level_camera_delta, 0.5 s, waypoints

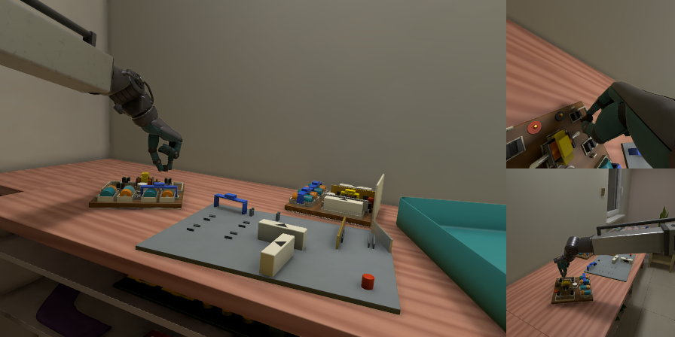R -233 167 870, 0 100 -1, 74 0 67, 0, tips 15 37 122, 16 63 122, 7 33 70, -8 29 65, -17 31 57. Base. Camera 244, 1 18 98, 100 -6 0

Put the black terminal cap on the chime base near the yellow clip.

R471500531500504500501t502511496i502488497m500500500r499500498l501499501 B500500500
